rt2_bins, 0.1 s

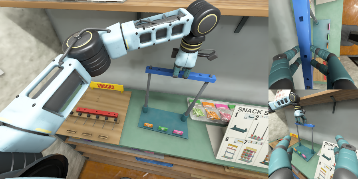R 331 -379 382, 74 67 -5, 67 -74 0, 112, tips 19 -66 131, 19 66 131, -19 66 131, -19 -66 131. L 537 -27 366, 17 -2 -99, -98 -5 -17, 22, tips 22 -2 127, 19 -40 133, -19 -39 133, -19 -1 123. Base. Head 20 46. Camera 128 25 663, 65 24 -72, 34 -94 0

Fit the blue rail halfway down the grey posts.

0 128 128 128 128 128 128 0 128 128 128 128 128 128 128 128 128 128 128 128 128 128 126 128 128 128 239 128 128 128 128 128 128 128 128 128 128 128 128 128 128 128 128 128
